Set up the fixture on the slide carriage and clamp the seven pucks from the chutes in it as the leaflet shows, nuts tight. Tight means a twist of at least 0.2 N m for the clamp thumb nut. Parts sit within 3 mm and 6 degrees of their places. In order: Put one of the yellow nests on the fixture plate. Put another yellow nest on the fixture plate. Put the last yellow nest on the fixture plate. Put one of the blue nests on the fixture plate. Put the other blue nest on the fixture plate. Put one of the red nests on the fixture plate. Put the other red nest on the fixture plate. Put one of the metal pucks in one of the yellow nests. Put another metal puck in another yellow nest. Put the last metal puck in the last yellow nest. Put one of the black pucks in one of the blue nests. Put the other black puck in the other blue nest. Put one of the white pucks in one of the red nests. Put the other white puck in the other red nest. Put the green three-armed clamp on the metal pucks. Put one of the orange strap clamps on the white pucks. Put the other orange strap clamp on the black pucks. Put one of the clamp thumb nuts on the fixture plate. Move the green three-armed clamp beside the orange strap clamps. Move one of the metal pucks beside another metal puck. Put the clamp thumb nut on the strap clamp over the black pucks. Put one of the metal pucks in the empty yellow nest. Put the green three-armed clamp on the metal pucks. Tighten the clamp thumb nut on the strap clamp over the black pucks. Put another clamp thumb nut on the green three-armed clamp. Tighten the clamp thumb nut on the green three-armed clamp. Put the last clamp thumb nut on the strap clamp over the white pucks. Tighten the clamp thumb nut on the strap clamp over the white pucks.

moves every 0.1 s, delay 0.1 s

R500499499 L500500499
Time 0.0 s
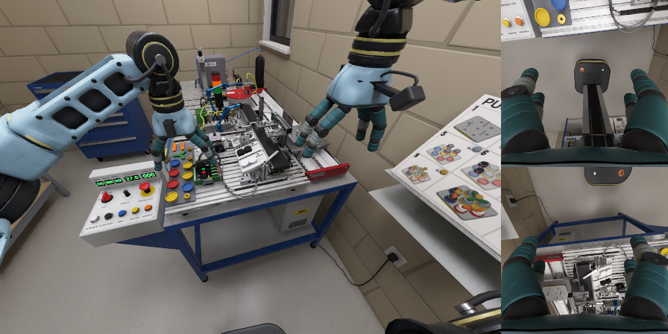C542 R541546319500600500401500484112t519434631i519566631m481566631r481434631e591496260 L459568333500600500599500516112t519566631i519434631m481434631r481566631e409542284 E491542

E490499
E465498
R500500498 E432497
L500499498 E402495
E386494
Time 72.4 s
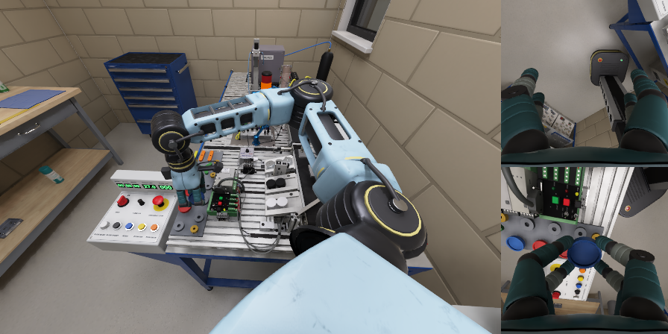C546 R465602323499600500515500401026t519479631i519521631m481521630r481479631e542545344 L389566233500600500569500572112t519566631i519434631m481434631r481566631e395541163 E454546

R557492540500496499500i501481493m501483493r501518493
R556492540500496499500i501481493m501483494r501518494
R557492540501496499500
R557492540501496499500
R557492540501496499500
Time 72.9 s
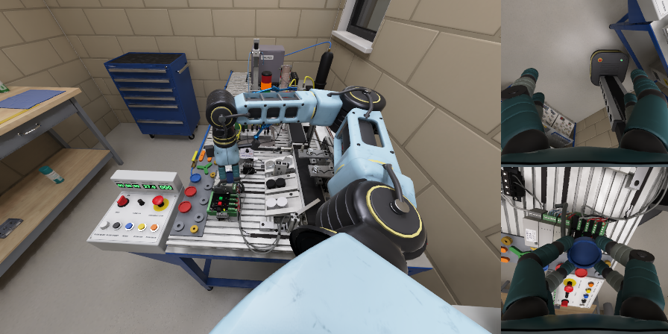C546 R488598340499600499521500402025t519480631i519521631m481520630r481479631e567549338 L389566233500600500569500572112t519566631i519434631m481434631r481566631e394541163 E454546

R557492540500496498500i501481493m501483494r501518494
R558491538500496499500i501481493m501483494r501518494
R560490536500496499500i501481493m501483494r501518494
R562490532501496499500i501481493m501483494r501518494
R563489528501496499500i501481493m501483494r501518494
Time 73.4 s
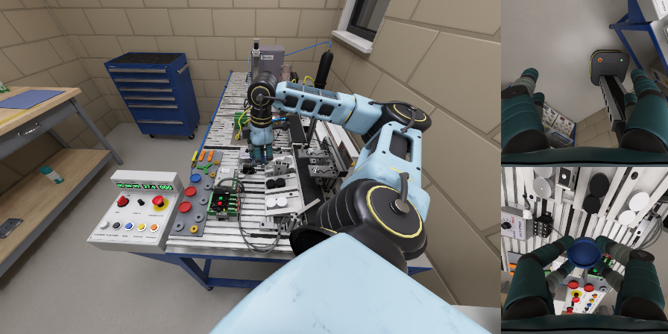C546 R512595357499600499527499404025t519480631i519521631m481520630r481479631e584553328 L389566233500600500569500572112t519566631i519434631m481434631r481566631e394541163 E454546

R564488524501496499500i501481493m501483494r501518493
R566486519500496499500i501481493m501483494r501518493e523511474 Le499500501
R567485515500496499500i501481493m501483494r501518493
R567485511500496499500i501481493m501483494r501518494e519507474
R567485507500496499500i501481493m501483494r501518494e519498472 Le501497499
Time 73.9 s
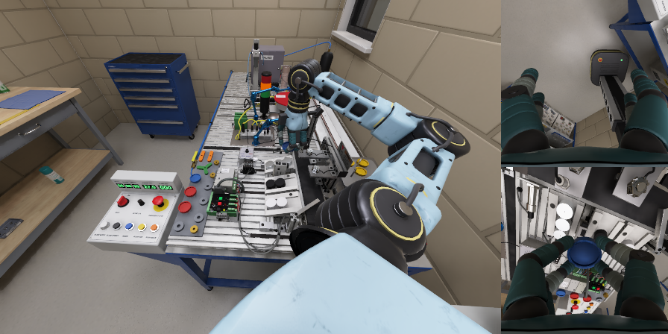C546 R539590366499600499533500405025t519480631i519521631m481520630r481479631e594557316 L389567233500600500570500572112t519566631i519434631m481434631r481566631e394542163 E454546

R568485504500496498500i501481493m501483494r501518494e519489470
R568485500500496498500i501481493m502483494r502518493e518482467 Le501496499
R569486496500496499500i502481493m502483494r502518493e517477465 Le501498500
R568488492501496499500i502481493m502483494r502518493e515472462
R567489487501496499500i502481493m502483494r502518494e513469458
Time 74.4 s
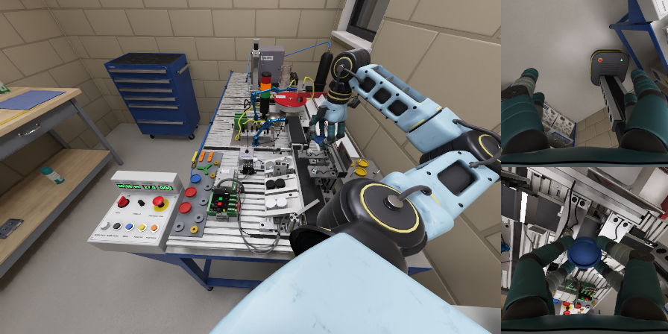C546 R567584368499600499538499408025t519480631i519521631m481520630r481479631e602550301 L389567233500600500569500572112t519566631i519434631m481434631r481566631e394541163 E454546

R566491481501496499500i502481493m502483494r502518494e510468455
R565495477501496499500i502481493m502483494r502518494e507476458
R564501474500496499500i502481493m502483494r502518493e506489460
R557514475500496499500i502481493m502483494r502518493
R547532478i502481493m502483494r502518493
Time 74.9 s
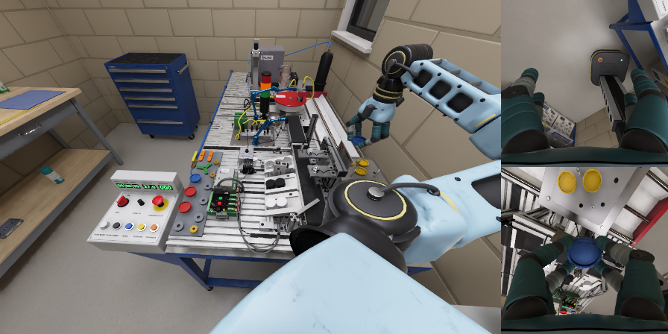C546 R594583360500600500544500410025t519480631i519521631m481520630r481479631e605542285 L389566234500600500570500572112t519566631i519434631m481434631r481566631e394540163 E454546

R533549484i502481493m502483494r502518494
R519559490i502481493m502483494r502518494e503517487
R508563495i502481493m502483494r502518494 Le499503501
R502563498i502481493m502483494r502518494
R500556499i502481493m502483494r502518493
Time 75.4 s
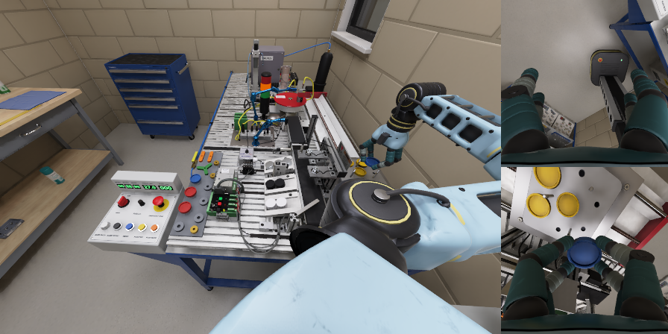C546 R605605355500600499545499411025t519480631i519521631m481520630r481479631e606550279 L389567234500600500570500572112t519566631i519434631m481434631r481566631e394541163 E454546

R500544499i502481493m502483494r502518493
R500529499i502481493m502483494r502518493
R500515499i502481493m502483494r502518494
Ri502481493m502483494r502518494
Rt499509497i502484494m502486495r502515494
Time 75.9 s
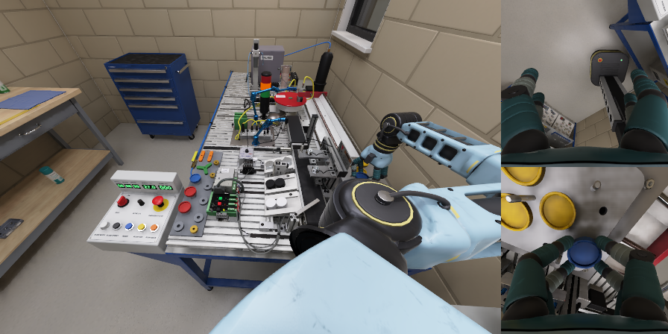C546 R606620355500600499545499411025t519480631i519521631m481520630r481479631e606552280 L389566234500600500569500572112t519566631i519434631m481434631r481566631e394541163 E454546

Rt499507498i502487496m502489497r502512496
Ri502486495m502489496r502512496
Ri502486495m502489496r502513496
Ri502486495m502488496r502513496
R499499498i502486495m502488496r502513496
Ri502486496m502488497r502513496
Ri502486496m502488497r502513496
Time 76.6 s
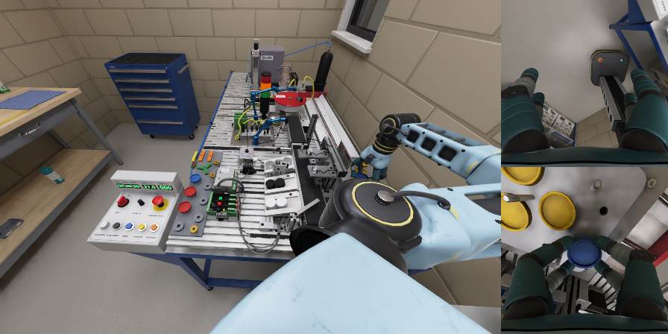C546 R605620355500600500545500411026t519479631i519521631m481521630r481479631e606552280 L389566234500600500570500572112t519566631i519434631m481434631r481566631e394541163 E454546

Ri502486495m502488496r502513496
Ri502486495m502488496r502513496
Ri502486495m502488496r502513496
Ri502486495m502488496r502513496
R500500499t500508497i500487496
R499502500
R498504500500499500500
R498505501
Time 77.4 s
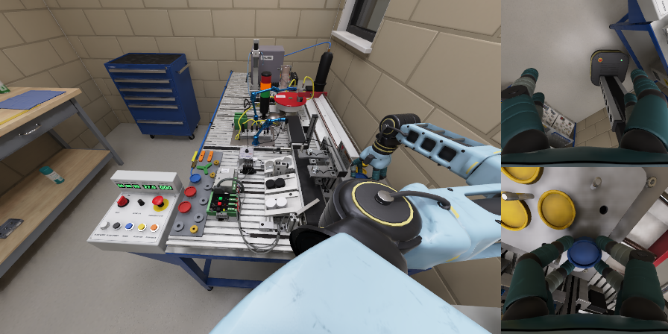C546 R605621355500600499545499411026t519480630i519521631m481521631r481479631e606552280 L389566234500600500570500572112t519566631i519434631m481434631r481566631e394541163 E454546

R498506501
R499506501
R499506500
R499506499
R500506499
